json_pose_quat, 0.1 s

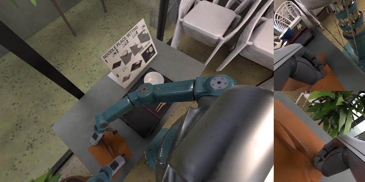R 493 158 813, 0 0 -100, 25 97 0, 0, tips 15 46 121, 20 55 124, 4 52 123. L 313 202 819, 0 0 -100, 22 98 0, 0, tips 14 -45 122, 21 -58 125, 4 -56 124. Base. Camera 222 61 1681, 23 -33 -91, -89 -46 -6
{"right": {"position": [0.493, 0.158, 0.813], "rotation": [0.000, -0.127, -0.992, -0.002], "gripper": 0.000, "thumb": [0.015, 0.046, 0.121], "index": [0.020, 0.055, 0.124], "middle": [0.004, 0.052, 0.123]}, "left": {"position": [0.313, 0.202, 0.819], "rotation": [0.001, 0.109, 0.994, -0.001], "gripper": 0.000, "thumb": [0.014, -0.045, 0.122], "index": [0.021, -0.058, 0.125], "middle": [0.004, -0.056, 0.124]}, "base": [0.000, 0.000, 0.000]}

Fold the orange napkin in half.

{"right": {"position": [0.494, 0.155, 0.820], "rotation": [0.000, -0.127, -0.992, 0.001], "thumb": [0.017, 0.053, 0.118], "index": [0.020, 0.046, 0.120], "middle": [0.004, 0.051, 0.122]}, "left": {"position": [0.313, 0.202, 0.827], "rotation": [0.001, 0.113, 0.994, -0.001], "thumb": [0.018, -0.057, 0.117], "index": [0.020, -0.046, 0.121], "middle": [0.005, -0.053, 0.122]}}
